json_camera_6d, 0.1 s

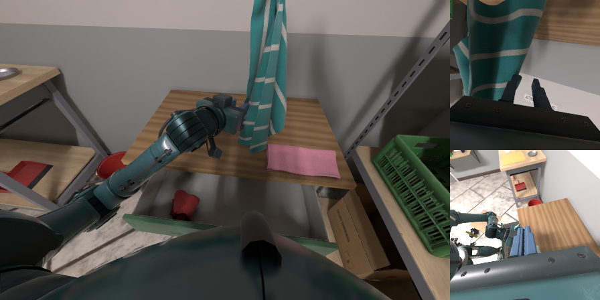R 87 -286 264, -76 28 59, 19 -77 61, 2. L 39 -124 467, 52 -44 74, -85 -39 36, 30. Base. Camera 1293, 0 -68 -73
{"right": {"position": [0.087, -0.286, 0.264], "rotation": [-0.621, -0.576, -0.532, 0.188, -0.768, 0.612], "gripper": 0.002}, "left": {"position": [0.039, -0.124, 0.467], "rotation": [-0.130, 0.811, 0.570, -0.846, -0.390, 0.363], "gripper": 0.030}, "base": [0.000, 0.000, 0.000]}

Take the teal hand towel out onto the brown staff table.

{"right": {"position": [0.087, -0.286, 0.264], "rotation": [-0.621, -0.576, -0.532, 0.188, -0.768, 0.613], "gripper": 0.000}, "left": {"position": [0.044, -0.128, 0.474], "rotation": [-0.129, 0.811, 0.571, -0.845, -0.391, 0.364], "gripper": 0.030}, "base": [0.000, 0.000, 0.000]}
